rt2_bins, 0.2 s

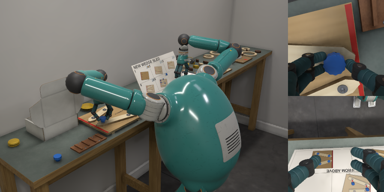R 318 -398 168, 0 0 -100, 0 100 0, 49, tips 0 -34 146, 12 32 147, -12 32 147. L 448 164 64, 0 0 -100, 29 96 0, 29, tips 0 23 145, 12 -24 146, -12 -24 146. Base. Camera -727 1209 865, 59 -70 -40, -76 -64 0

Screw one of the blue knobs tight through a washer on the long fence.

0 128 128 128 128 128 128 156 128 128 128 128 128 128 128 128 128 128 127 127 128 128 38 226 128 127 128 128 129 128 128 128 128 128 128 128
